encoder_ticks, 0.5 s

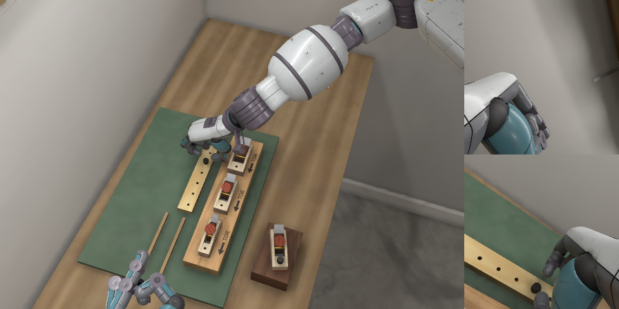R joints 100 53 -112 105 41 -48 72, 719 -241 48, -1 -1 -100, 100 7 -1, 13, tips 24 35 133, 26 82 135, 9 55 93. L joints 15 46 4 132 61 -22 91, 603 222 432, 34 -93 17, -94 -34 -1, 0, tips 29 -54 100, 26 -60 154, 8 -54 93. Torso joints 534. Base. Camera 369 444 1130, 22 -54 -81, -92 -38 1
3184,2650,772,3239,2517,1502,2869,13,24,35,133,26,82,135,9,55,93,2216,2569,2096,3547,2746,1795,3084,0,29,-54,100,26,-60,154,8,-54,93,534,0,0,2048

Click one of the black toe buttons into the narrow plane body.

3163,2641,776,3223,2506,1514,2876,13,24,34,133,26,82,135,8,54,92,2217,2569,2096,3546,2745,1794,3085,0,29,-55,100,26,-60,154,8,-55,93,534,0,0,2048
